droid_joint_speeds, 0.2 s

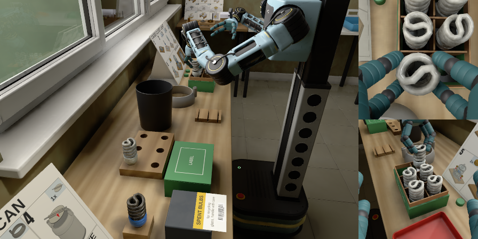R joints -34 32 57 115 -57 98 -160, 301 -363 999, 41 86 -30, 91 -43 0, 112, tips 19 -66 131, 19 66 131, -19 66 131, -19 -66 131. L joints 51 8 -59 91 66 -85 64, 422 -113 902, -8 -49 -87, -100 7 5, 28, tips 19 22 130, 19 -23 131, -19 -23 131, -19 22 130. Torso joints 678. Base. Camera 296 1252 1373, 13 -85 -51, -99 -15 0

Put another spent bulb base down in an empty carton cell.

[0.00, 0.00, 0.00, -0.01, 0.00, 0.00, -0.01, 0.00, 0.000, 0.000, 0.000, 0.000, 0.000, 0.000, 0.000, 0.000, 0.000, 0.000, 0.000, 0.000, -0.09, 0.01, 0.04, -0.15, 0.08, 0.09, -0.17, 0.88, 0.000, 0.000, 0.000, 0.000, 0.000, 0.000, 0.000, 0.000, 0.000, 0.000, 0.000, 0.000, 0.000, 0.000, 0.000, 0.00]
